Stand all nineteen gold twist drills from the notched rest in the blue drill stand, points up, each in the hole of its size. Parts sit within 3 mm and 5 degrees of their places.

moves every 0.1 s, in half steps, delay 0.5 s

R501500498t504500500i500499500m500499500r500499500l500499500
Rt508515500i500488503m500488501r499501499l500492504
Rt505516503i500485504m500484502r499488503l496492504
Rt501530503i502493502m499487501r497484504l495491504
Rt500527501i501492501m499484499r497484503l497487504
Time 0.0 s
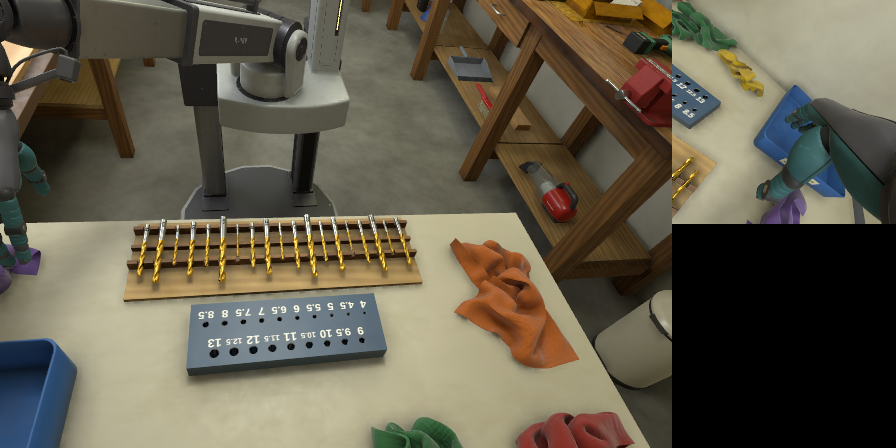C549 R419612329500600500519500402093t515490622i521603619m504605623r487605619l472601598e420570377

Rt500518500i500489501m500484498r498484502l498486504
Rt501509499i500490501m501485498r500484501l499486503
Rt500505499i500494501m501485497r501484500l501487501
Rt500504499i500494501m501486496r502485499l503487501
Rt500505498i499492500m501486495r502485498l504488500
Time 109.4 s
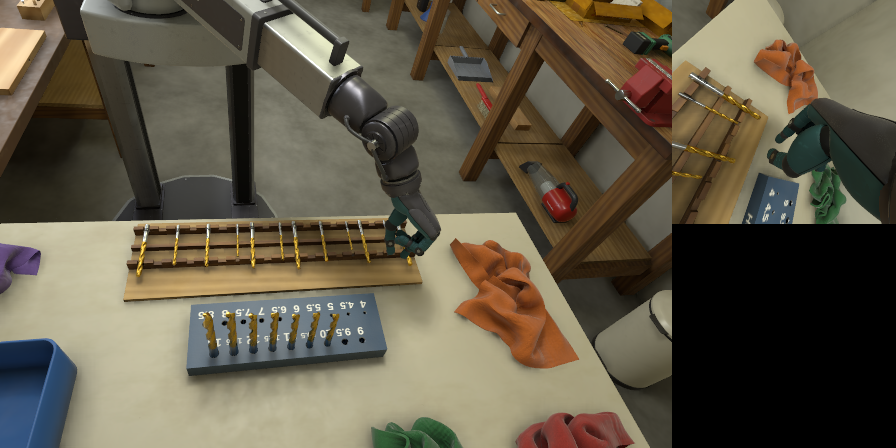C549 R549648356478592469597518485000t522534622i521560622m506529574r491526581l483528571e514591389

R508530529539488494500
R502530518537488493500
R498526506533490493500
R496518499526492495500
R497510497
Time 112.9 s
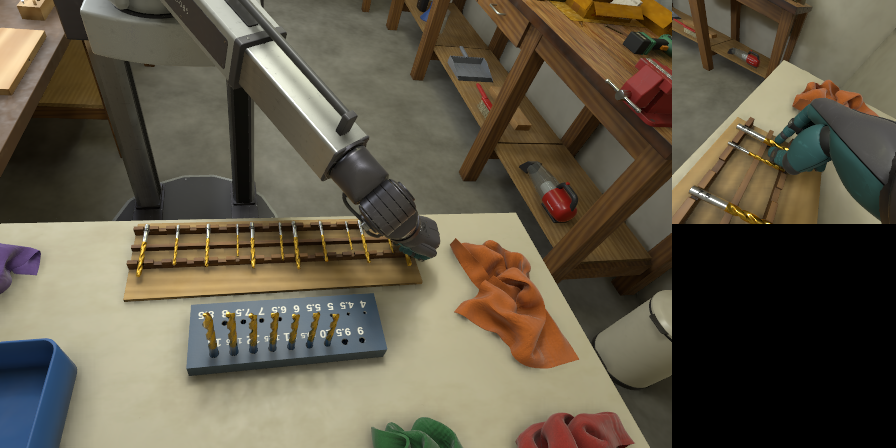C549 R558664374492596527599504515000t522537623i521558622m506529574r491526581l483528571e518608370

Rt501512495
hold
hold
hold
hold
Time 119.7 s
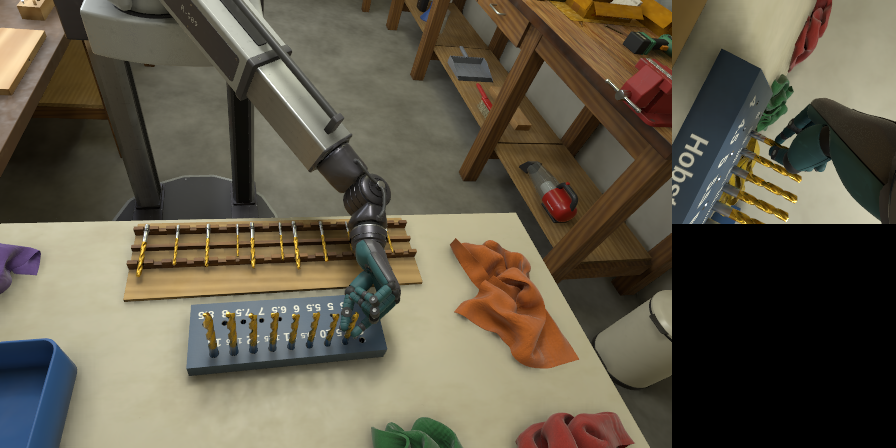C549 R526650320443529423580501441000t521538623i521558622m506529574r491526581l483528571e514622389

Rt507486499i500504501
Rt502495500
Rt497505501i499500500
Rt495508501i500499500
Rt496507500
hold
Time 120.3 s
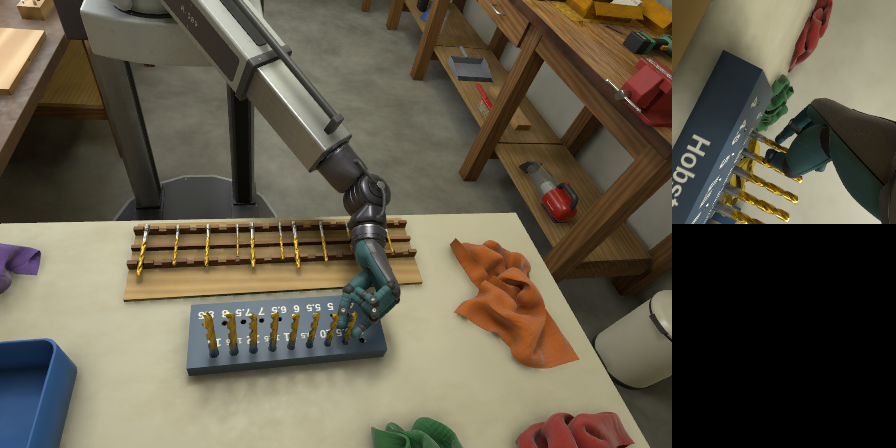C549 R526651320443529423580501441000t525529622i521560622m506529574r491526581l483528571e514622389

hold
hold
R505494508
R510488519503500499500
R497478531510496497500
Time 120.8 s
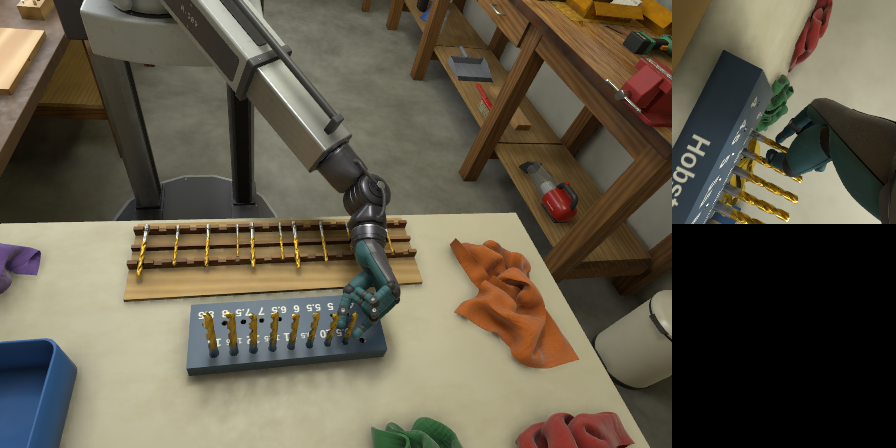C549 R526651320443529423580501441000t522533623i521561622m506529574r491526581l483528571e514622389

R477470538519492495500t499500500
R443474532528488494500
R414482516533486491500
R400490504536484490500
R401494501536484490500
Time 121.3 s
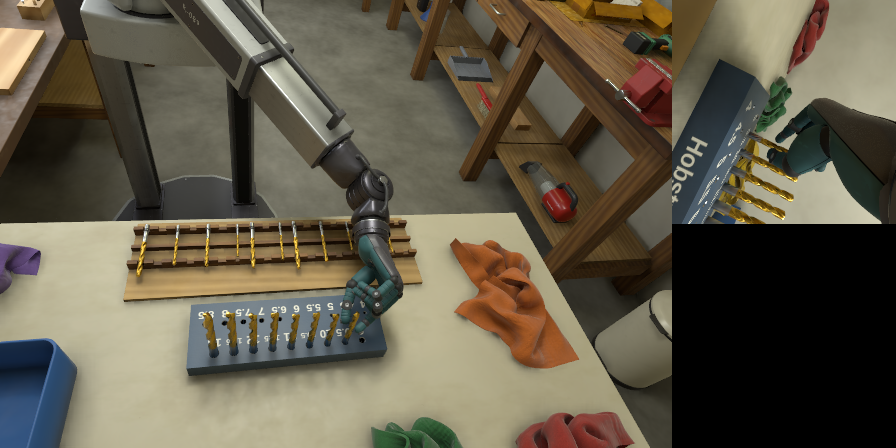C549 R527649323443530423581501441000t522534623i521560622m506529574r491526581l483528571e515621391

R404496499536484490500
R401498501535486492500
R399498500536486490500
R400500502536484490500
R402502505536484490500
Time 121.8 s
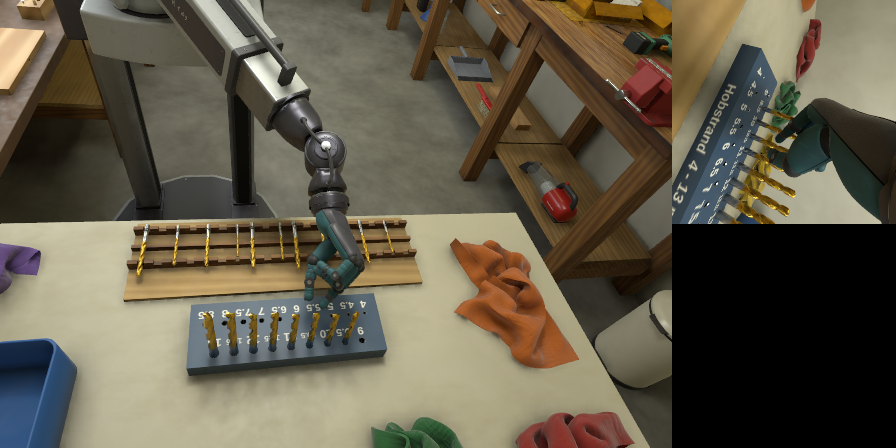C549 R509645329455554429588510453000t521534623i521560622m506529574r491526581l483528571e494605393

R401504507538484491500
R399504511538484491500
R398504514538482491500
R400508519537484493500
R403512525537484493500
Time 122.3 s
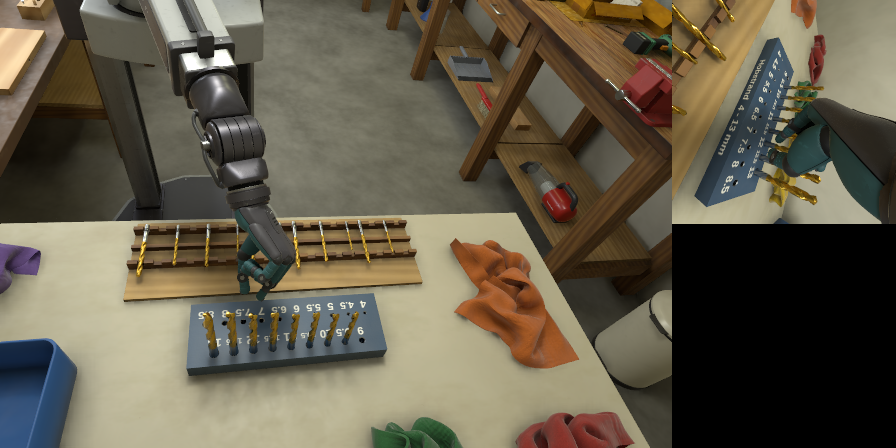C549 R484645330469577444594515469000t521534623i521560622m506529574r491526581l483528571e465594386

R404514532537484493500
R405516536538484491500
R410520545540484492500
R422524551539484494500
R439530552539484494500
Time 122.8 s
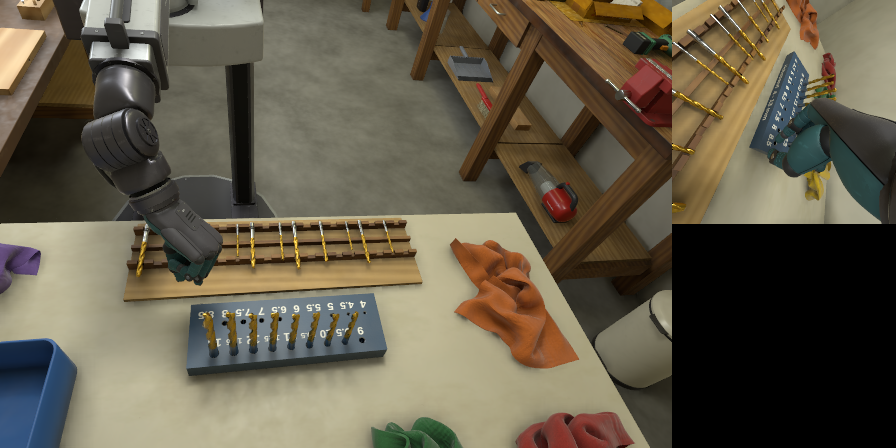C549 R459647335483593468598514488000t521534623i521560622m506529574r491526581l483528571e438590376

R459532544539484494500
R480528531534486496500
R491524518527490497500
R500516506515494499500
hold
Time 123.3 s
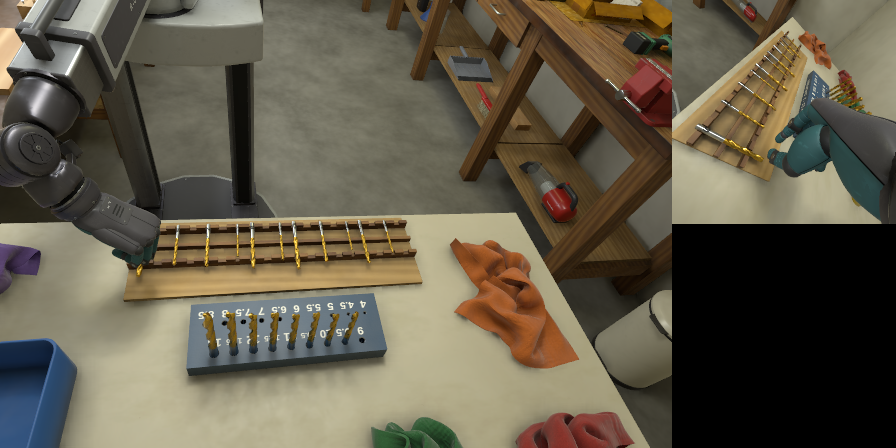C549 R437652348494600497600506506000t521534623i521560622m506529574r491526581l483528571e415593368

R500502500
hold
hold
R502506501
R503514503
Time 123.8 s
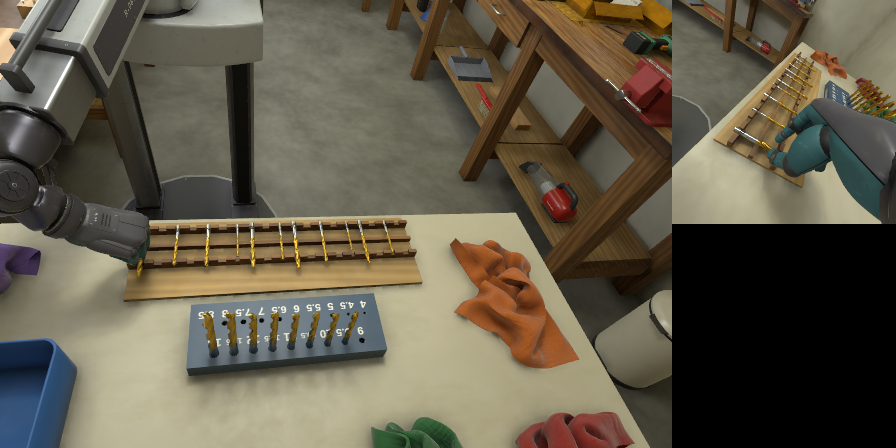C549 R433657354498598518599500515000t521534623i521560622m506529574r491526581l483528571e410601361

R500524504502500501500
R501530503
R500526500
R500516500
R498508499
hold
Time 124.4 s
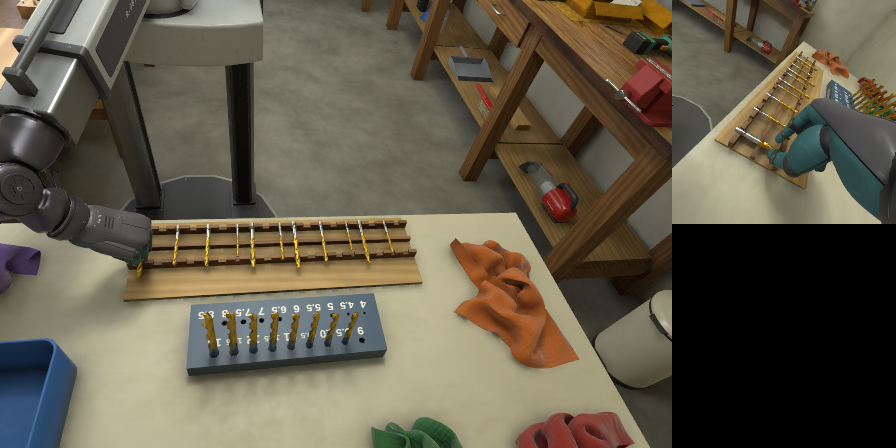C549 R434659355497598518599500515000t521534623i521560622m506529574r491526581l483528571e410602361

hold
hold
R501500498
Rt500505500i500495499
hold
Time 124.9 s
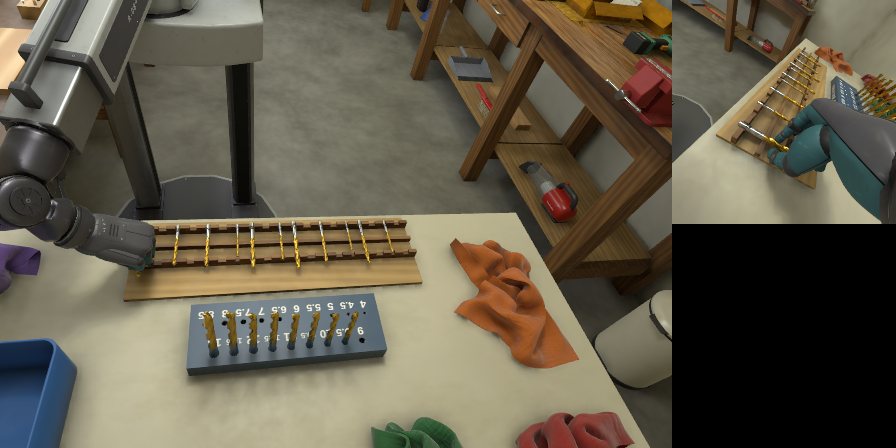C549 R433664355497598519599500515000t521534623i521560622m506529574r491526581l483528571e410606361

hold
Rt500505499i499496499
Rt500507498i499494498
Rt500509498i499492498
Rt500510497
Rt501511495i500493498
Rt502510495i500491497
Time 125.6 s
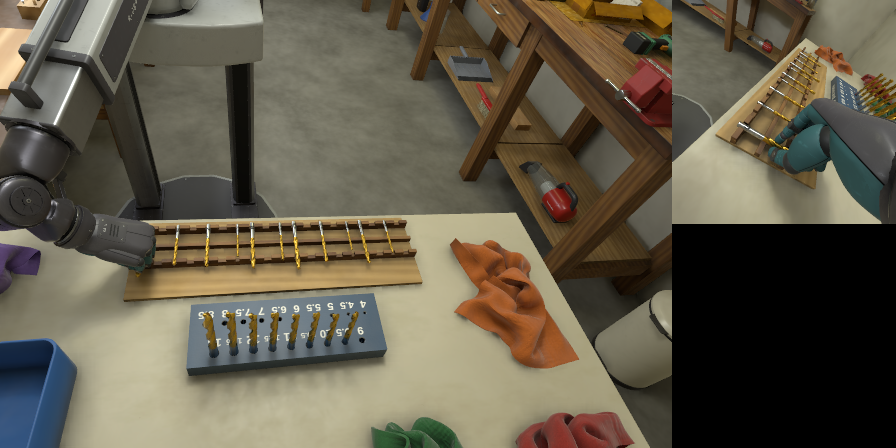C549 R434664355497598519599500515000t521537623i522558622m506529574r491526581l483528571e410607361

hold
hold
hold
hold
hold
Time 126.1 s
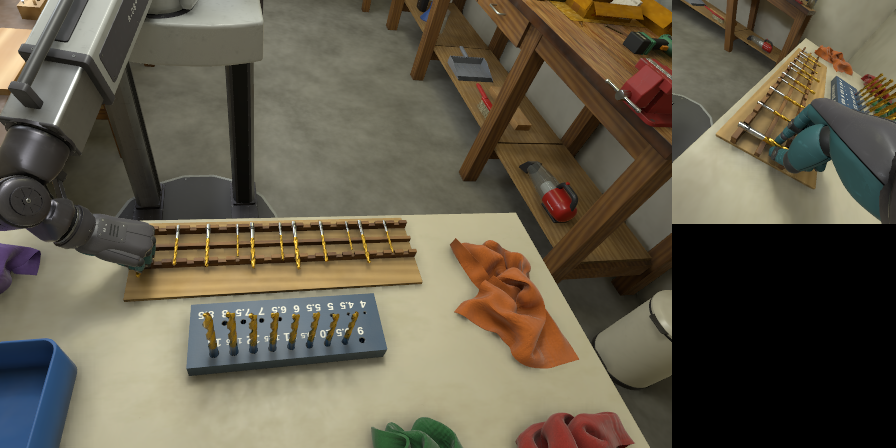C549 R434664355497598519599500515000t521538623i521557622m506529574r491526581l483528571e410606361

R499498497
R499496497
R498492499
R498486499
R498478499
R501474498
R501474498
R501484498
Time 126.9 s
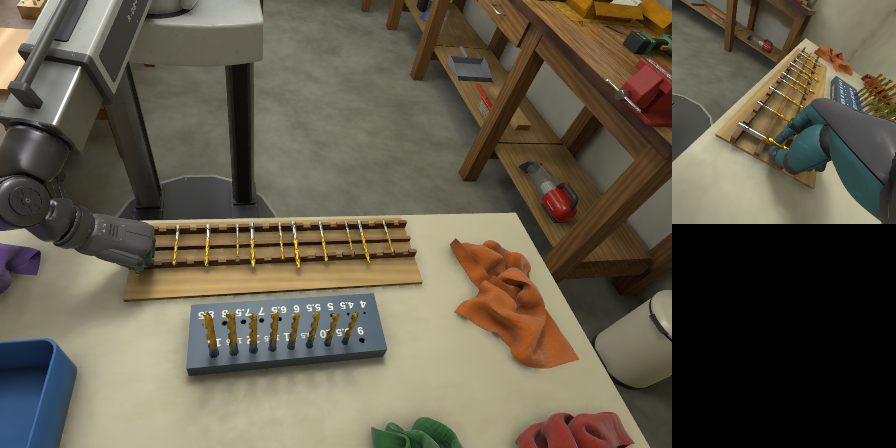C549 R434663355497598519599500515000t522538622i522557622m506529574r491526581l483528571e410606361

hold
hold
R505488491492504503500
R515478482483510506500
R544472476475514510500
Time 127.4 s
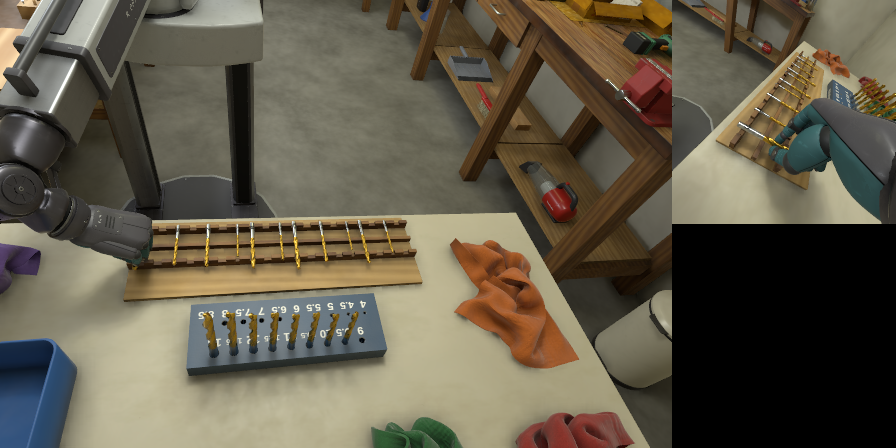C549 R433659355497598519599500515000t522538622i522557622m506529574r491526581l483528571e410602361

R571474472470514512500
R589476468467516513500
R596478468468516511500
R599482472468516511500
R603484473466516510500
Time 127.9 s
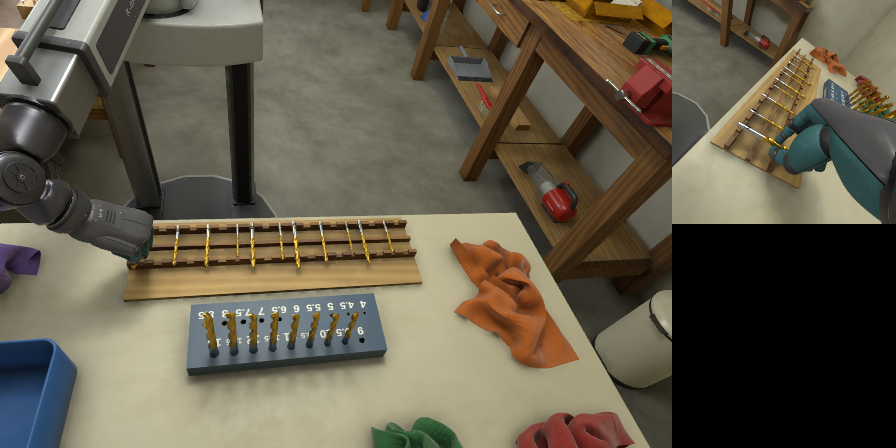C549 R435655353495599513599503512000t522538622i522557622m506529574r491526581l483528571e412598364

R602484475466516510500
R603484478465516512500
R600486479465516512500
R602488481466516510500
R599490482468514511500
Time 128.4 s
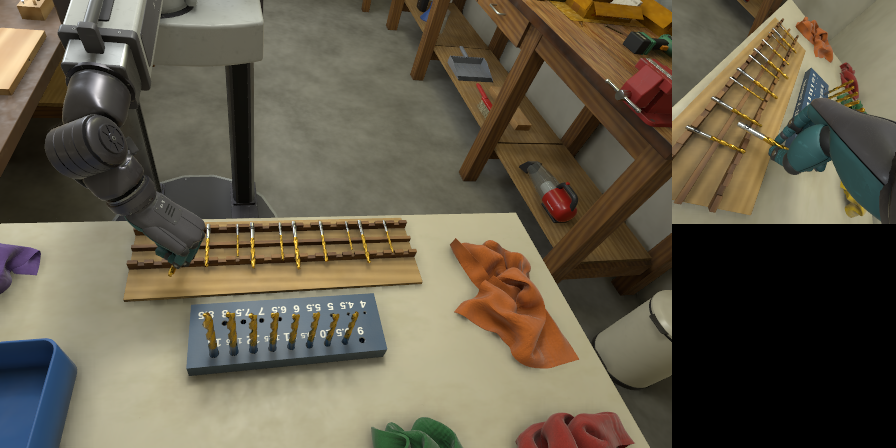C549 R456649345483598488599516496000t522538622i522557622m506529574r491526581l483528571e434590373

R599492482467514513500
R597492482465516512500
R595492481466516510500
R594492478466514510500
R590492477468514511500
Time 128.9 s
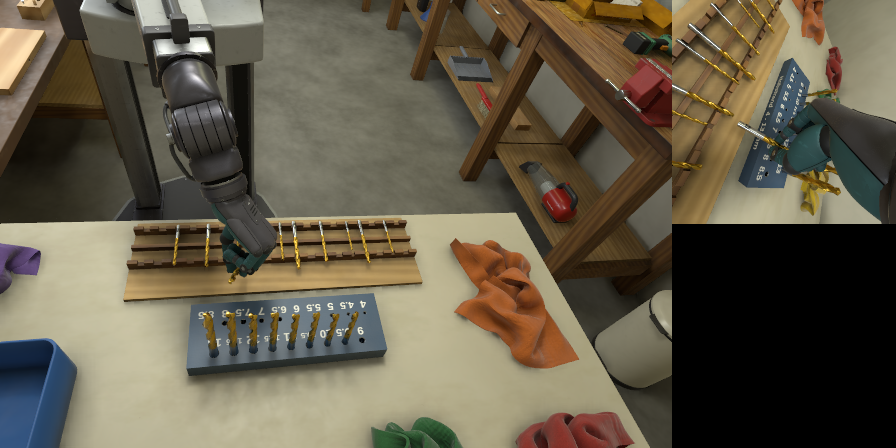C549 R479645339470589465595523478000t522538622i522557622m506529574r491526581l483528571e460588382

R589494474467516513500
R584496472467516513500
R582498470467514513500
R579500466467514513500
R565502465467516513500
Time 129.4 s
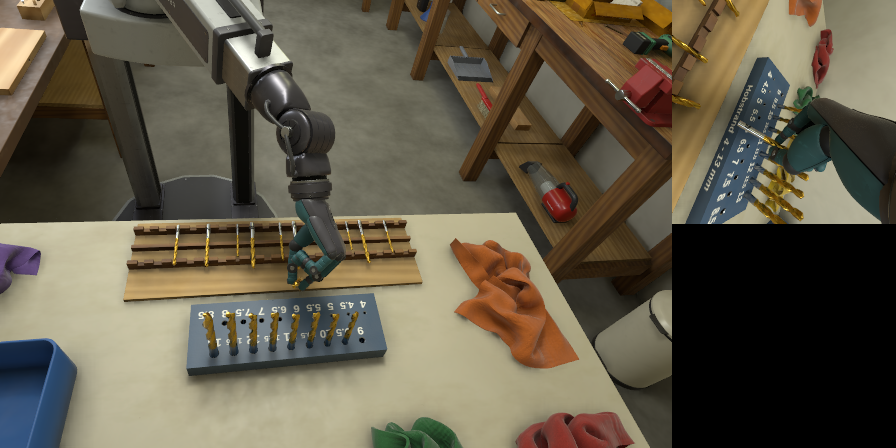C549 R506642333453570445587524456000t522538622i522557622m506529574r491526581l483528571e489592389

R545504468468514511500
R525504473473512509500
R511506483480508507500
R500504489488504504500
hold
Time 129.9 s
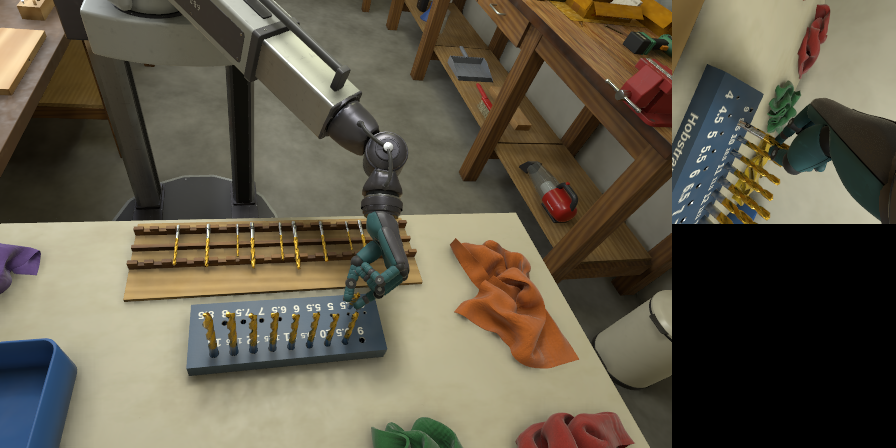C549 R528640326438545436577518438000t522538622i522557622m506529574r491526581l483528571e519602388

hold
R498500499
hold
R496504500496500500500
R495506502490500503500
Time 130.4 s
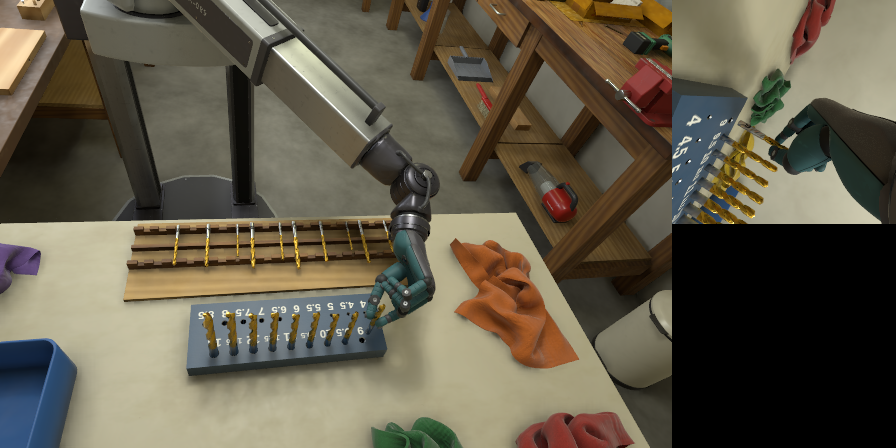C549 R535641320429527435569509428000t522538622i522557622m506529574r491526581l483528571e531613386

R495512502486500503500
R495518502485502505500
R496518500488502504500
R498516499
R498510499
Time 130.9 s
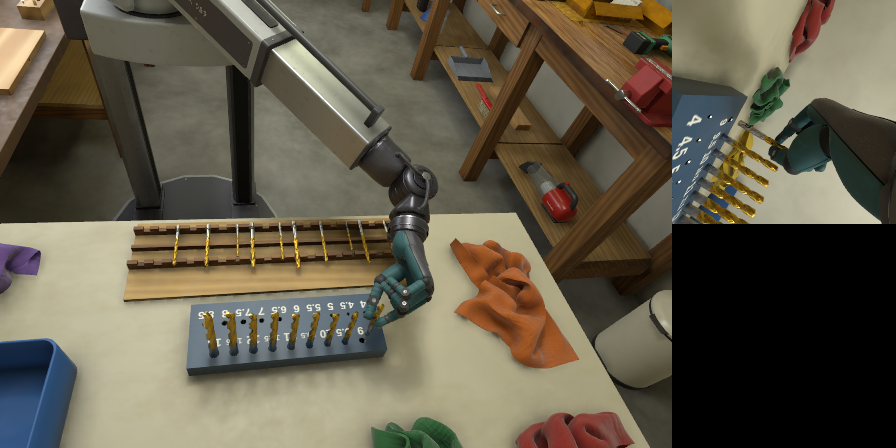C549 R534641320429525434569507428000t522538622i522557622m506529574r491526581l483528571e531614386

R498506499
hold
hold
hold
R499506497
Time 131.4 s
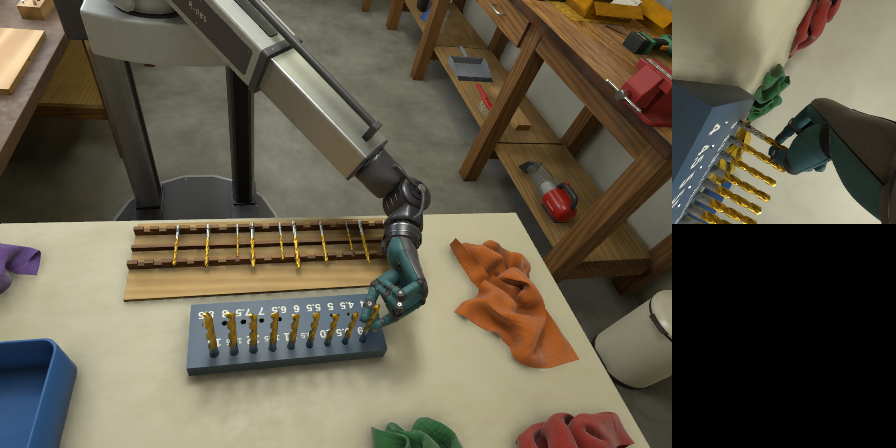C549 R533645321428516433569502427000t522538622i522557622m506529574r491526581l483528571e531622388

R499514497501500503500
R499520497
R500520500
R500516500
R499510497
R499506497
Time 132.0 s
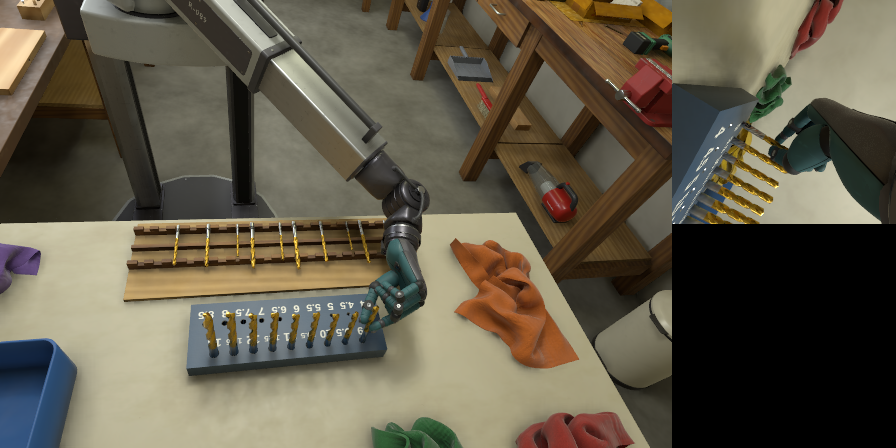C549 R533646321428517433569502427000t522538622i522557622m506529574r491526581l483528571e531623388

hold
hold
hold
Rt502495500i500506501
Rt503493500i500508502
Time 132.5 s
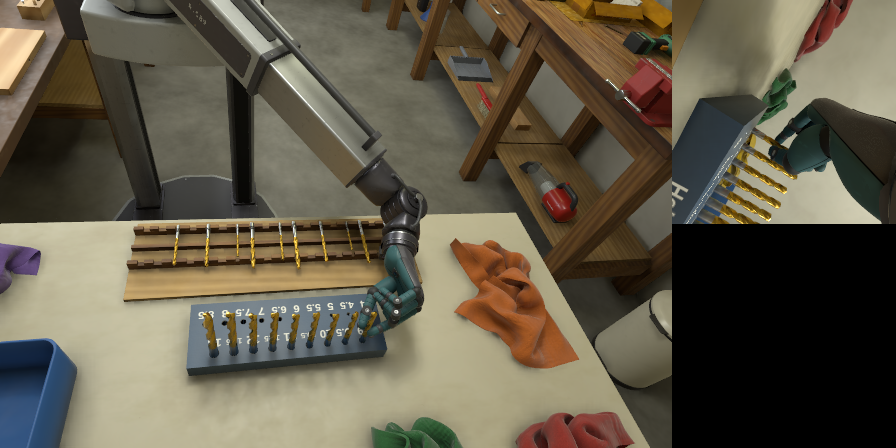C549 R533651321428516433569503427000t522538622i522557622m506529574r491526581l483528571e532627388

Rt503492500i500509502
Rt500497500i500503501
Rt498502500i500497499
Rt497504500i499495499
hold
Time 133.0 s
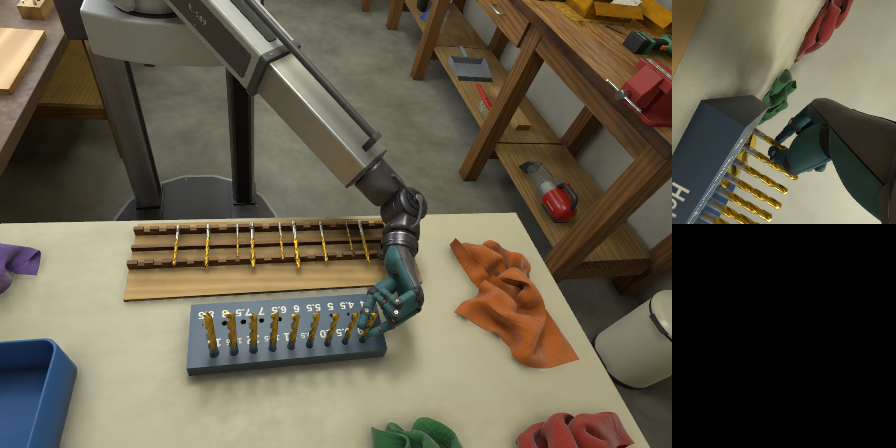C549 R533651321428516433569503427000t523536622i522560622m506529574r491526581l483528571e532627388

Rt498502500i500496499
Ri500497500
hold
hold
Ri500501500
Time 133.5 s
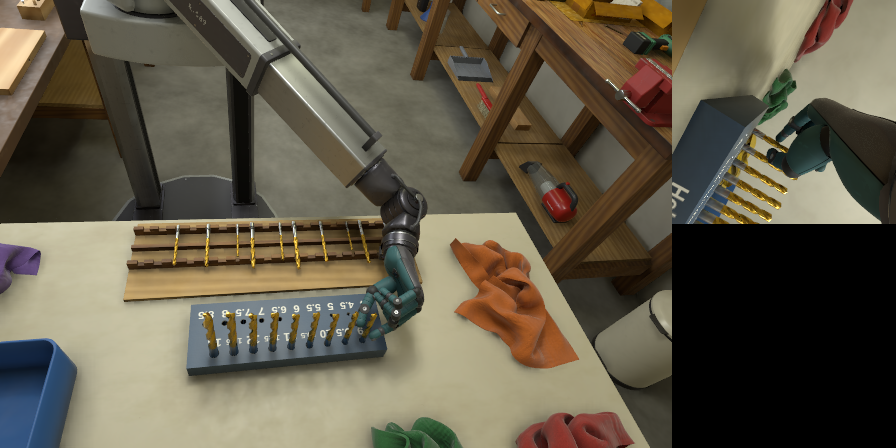C549 R533651321428516433569503427000t522534622i521562622m506529574r491526581l483528571e532627388

hold
hold
R503498503
R508494507503500499500
R511486517510496495500
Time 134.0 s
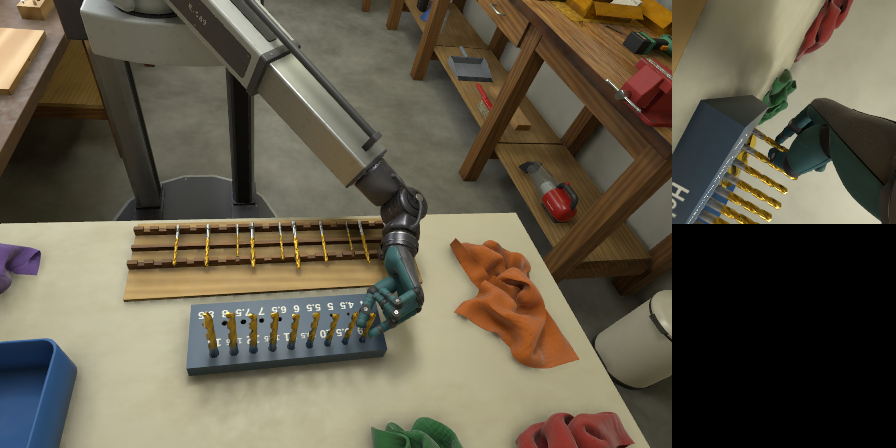C549 R533651321428516433569503427000t521535622i521559622m506529574r491526581l483528571e532627388

R508480524517492494500
R489480528527490491500
R472484528532488489500
R461488528535486488500
R459494527535486488500
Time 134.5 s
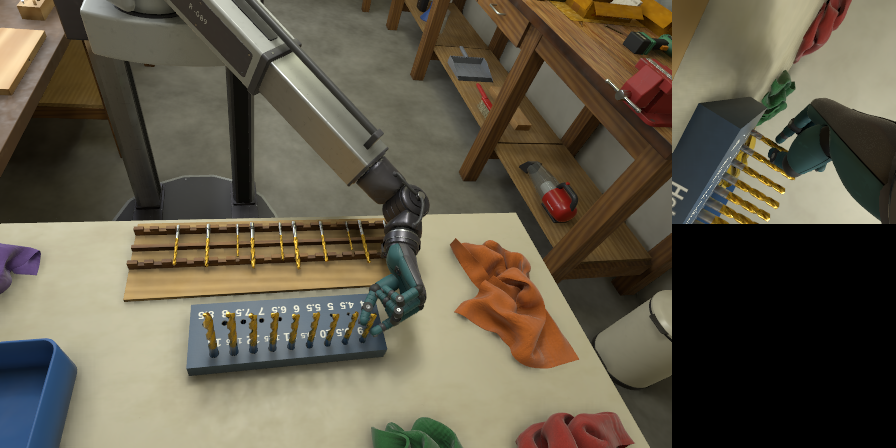C549 R535650322428517433569504427000t521535622i521560622m506529574r491526581l483528571e533627388

R459496527535486488500
R460496525535486488500
R461496528535488488500
R461500528535488488500
R461500528535486488500
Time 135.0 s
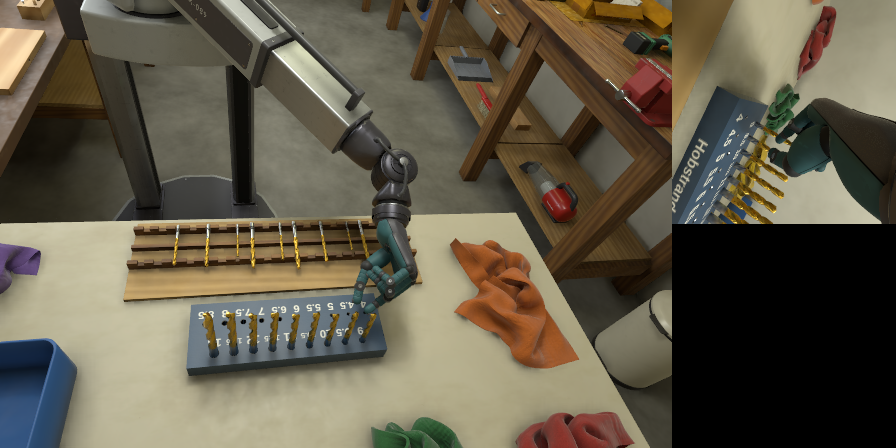C549 R530647330438541433577515438000t521535622i521560622m506529574r491526581l483528571e523612393

R464502527537486488500
R465502529537488487500
R465504529537488487500
R466506532537486488500
R469506531537486488500
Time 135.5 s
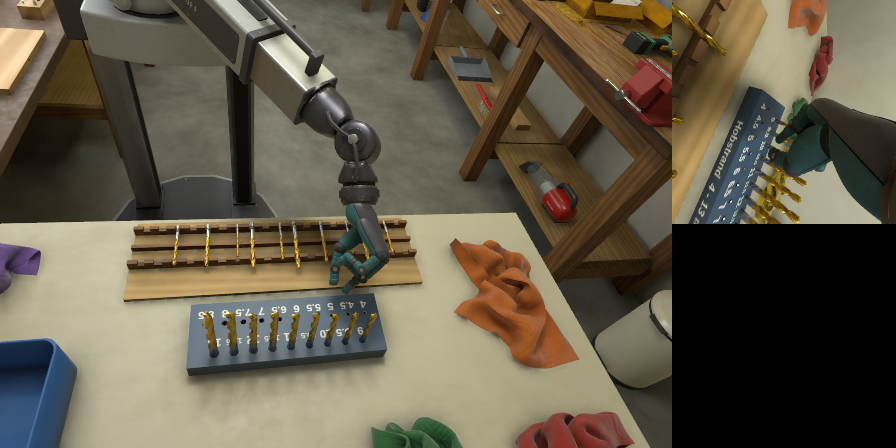C549 R521647338451566443586523454000t521535622i521560622m506529574r491526581l483528571e505599393

R471506532537486488500
R471508532537488488500
R473510532535488488500
R473512532537486488500
R474514533537486488500
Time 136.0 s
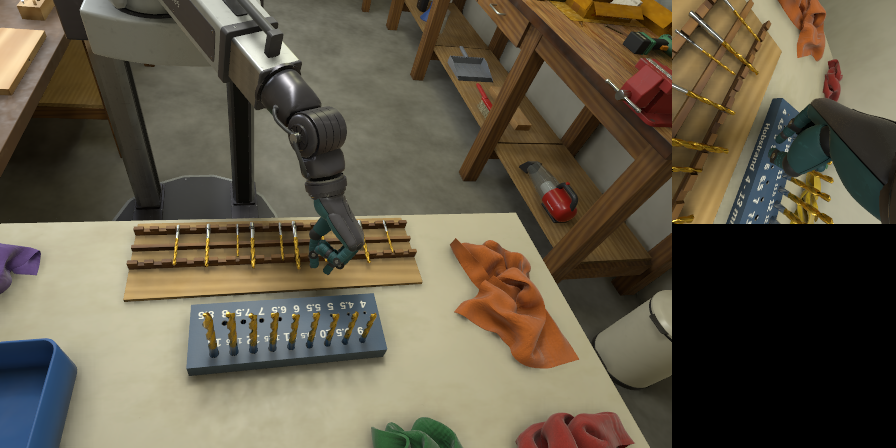C549 R513649347465586462593526473000t521535622i521560622m506529574r491526581l483528571e490592389

R476516534537486488500
R481518533537486488500
R484522530537486488500
R486526525538486489500
R490524515536488490500
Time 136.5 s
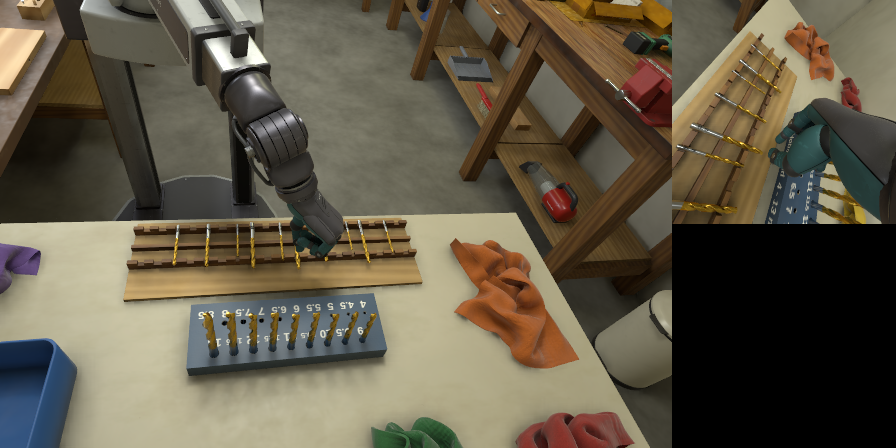C549 R507651357479597487598520492000t521535622i521560622m506529574r491526581l483528571e478590383

R493520506531490493500
R496514499524492494500
R497508497514494497500
hold
hold
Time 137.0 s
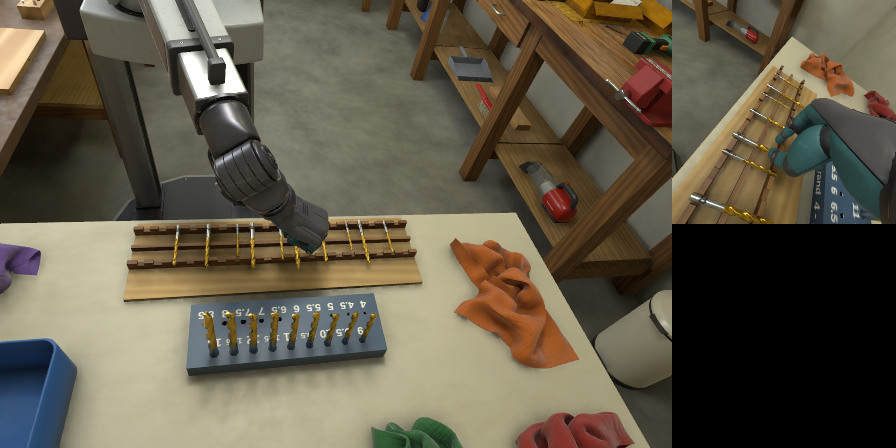C549 R503656366490598516599509509000t521535622i521560622m506529574r491526581l483528571e471597374

hold
R497506497
R497512497
R497518497
R497522497498500499500
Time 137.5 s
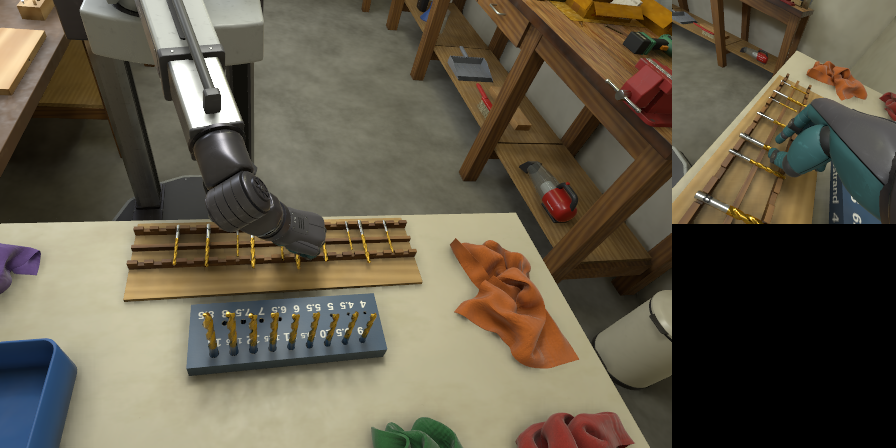C549 R503659367492595529599504515000t521535622i521560622m506529574r491526581l483528571e470603366

R497518497
R499512497
hold
hold
hold
Rt500504500i500496499
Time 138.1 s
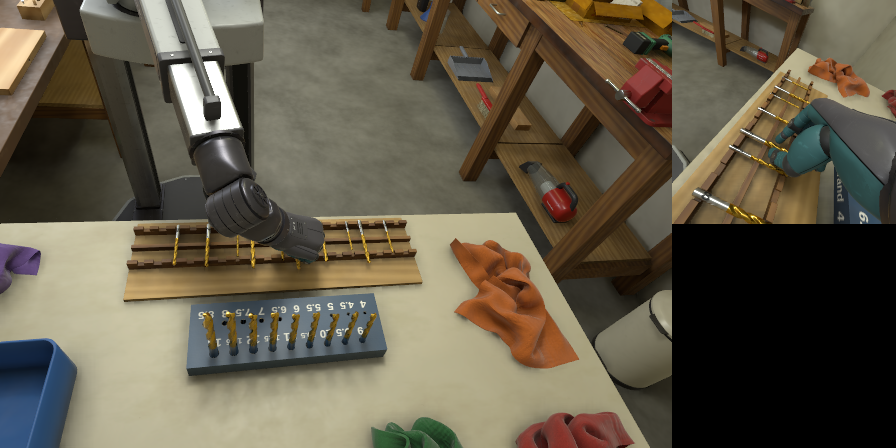C549 R502662366492596529599504515000t521535622i521560622m506529574r491526581l483528571e470606366

hold
hold
Rt500505500i500494499
Rt500507499
Rt499508498
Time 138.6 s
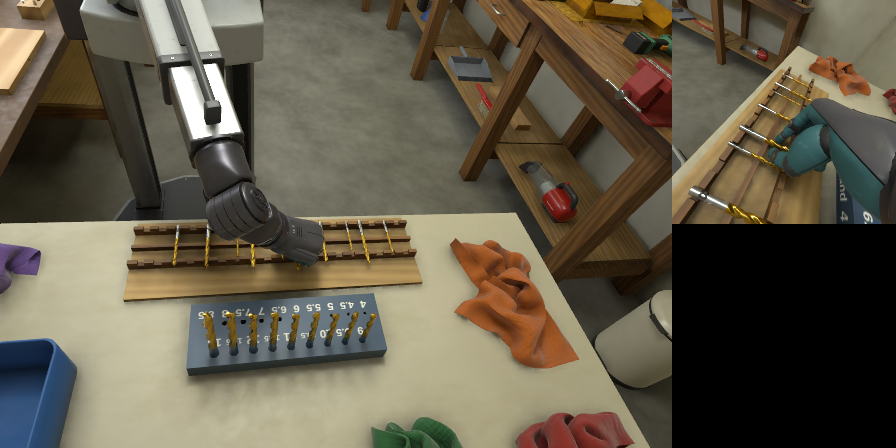C549 R503664366492596528599504515000t521535622i521560622m506529574r491526581l483528571e470607366

Rt499510497i499492498
Rt500511496
Rt502509496
hold
hold
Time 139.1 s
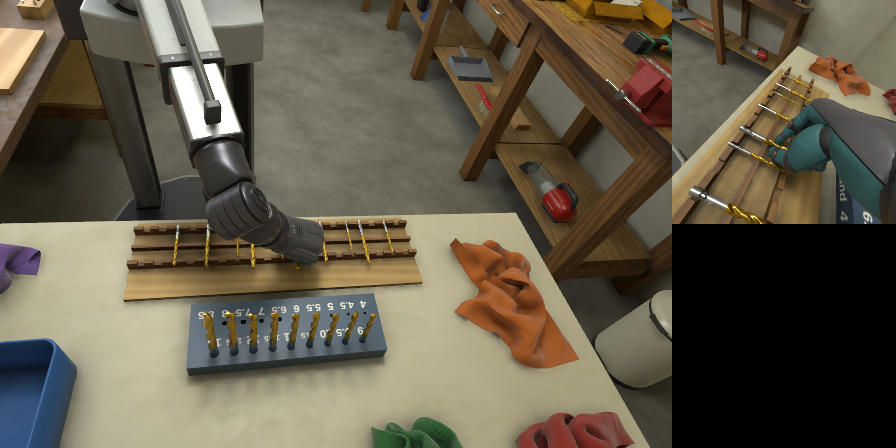C549 R503664366492596528599504515000t521537623i521557622m506529574r491526581l483528571e470607366

hold
R498498499
R498494499
R498492499
R498486499
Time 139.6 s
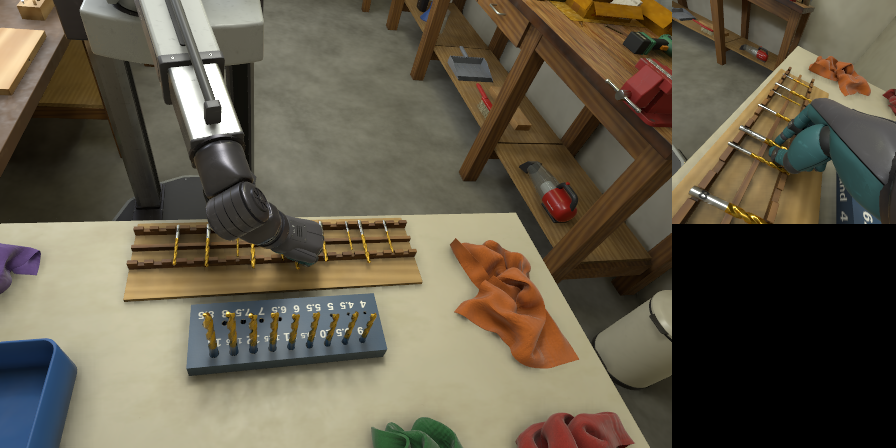C549 R503664366492596528599504515000t521538623i521556621m506529574r491526581l483528571e470607366

R499478497
R499472497
R499474497
R498484499
hold
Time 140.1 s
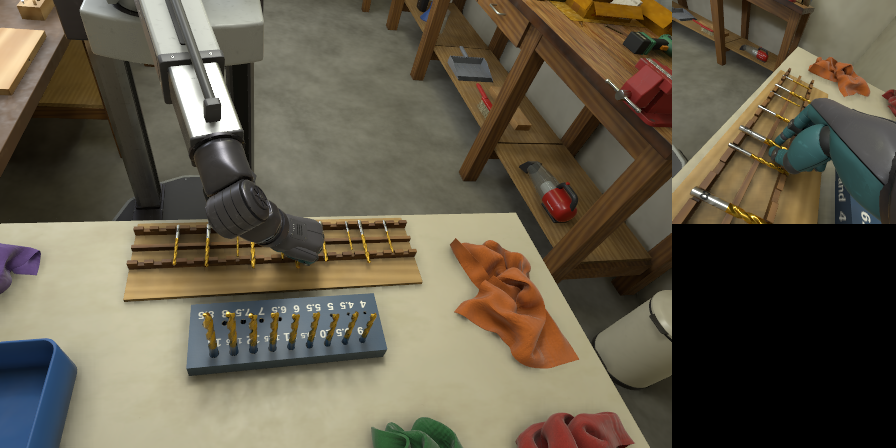C549 R503663366492596528599504515000t521538623i521556621m506529574r491526581l483528571e470607366

hold
hold
R500492496492504503500
R499486491483508506500
R497480480473512509500
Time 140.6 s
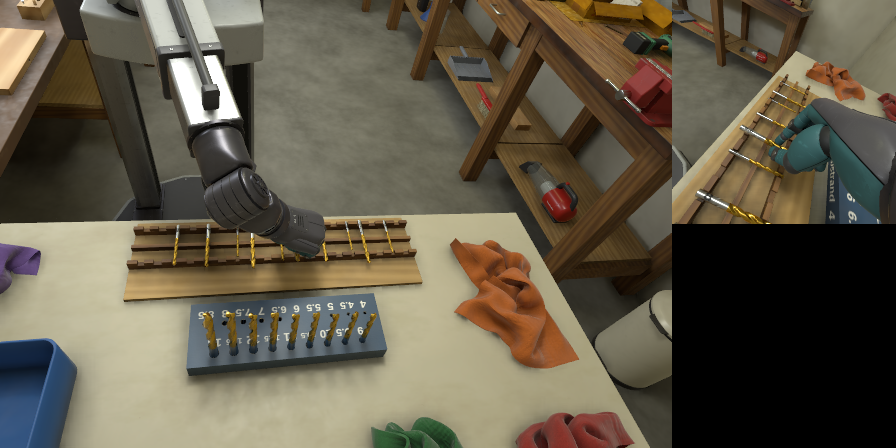C549 R503657366492596528599504515000t521537623i521556621m506529574r491526581l483528571e469602366

R495478468468514511500
R489478462465516512500
R486478458465516512500
R482480459465516512500
R480480458465514512500
R476480461465514512500
